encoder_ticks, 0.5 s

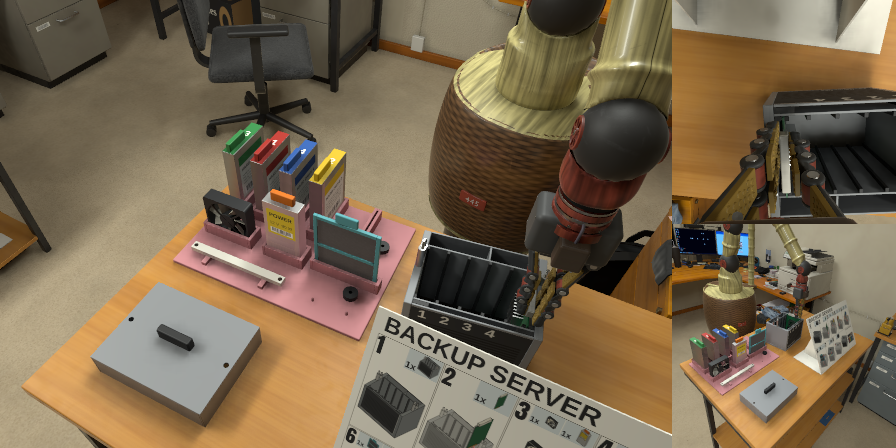R joints -25 11 31 98 0 39 4, 505 227 167, 0 0 -100, 36 -93 0, 9. Torso joints 248. Camera 991 269 737, -54 -43 -72, -64 77 2
1758,2171,2401,3166,2050,2495,2094,9,248

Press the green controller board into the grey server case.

1758,2169,2399,3166,2049,2501,2095,23,248
